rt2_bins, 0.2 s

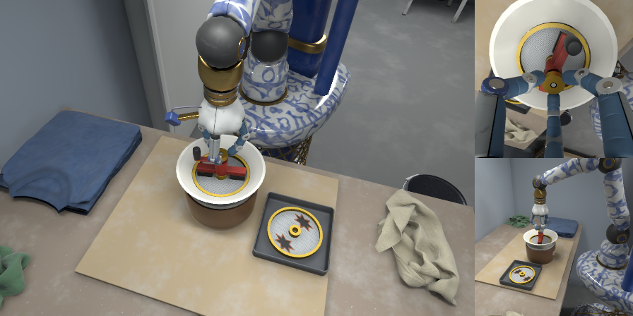R 445 136 1006, 0 0 -100, -92 -40 0, 27, tips 0 -22 146, 18 10 146, -19 11 147. Base. Camera 789 416 1507, -53 -37 -76, -60 80 4

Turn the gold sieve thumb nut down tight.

0 128 128 130 128 128 137 204 128 127 128 129 129 128 127 129 128 128 128 128
